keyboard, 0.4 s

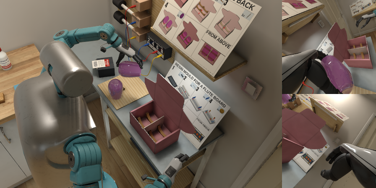R 207 1068 539, 53 64 55, 45 -77 46, 32, tips 15 23 124, 21 70 125, 4 70 125. L -45 918 1025, 8 99 -10, -98 10 18, 96, tips 15 18 119, 22 -115 118, 4 -107 124. Base. Camera 1204, 1 74 67, 100 -2 0

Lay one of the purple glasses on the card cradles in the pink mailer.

L> d20 r1 s90 i1 q11 j4
